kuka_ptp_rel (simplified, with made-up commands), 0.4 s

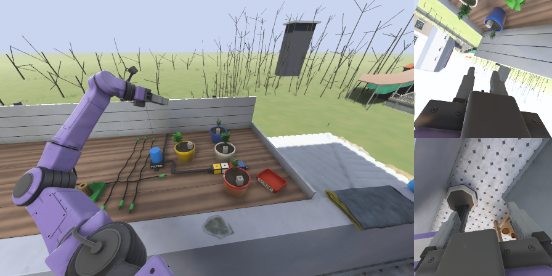R joints 159 -17 -58 79 73 -128 -4, 407 -423 374, 0 0 -100, 0 -100 0, 94. L joints 91 106 126 87 94 83 -34, 441 605 351, 87 -20 -44, 9 96 -26, 32. Torso joints 732. Base. Head 41 33. Camera 117 59 549, 63 56 -54, 66 -75 0

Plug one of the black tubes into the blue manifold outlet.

L: PTP_REL {A1 -1.79, A2 2.17, A3 -8.56, A4 -0.96, A5 -7.81, A6 -10.24, A7 9.98}
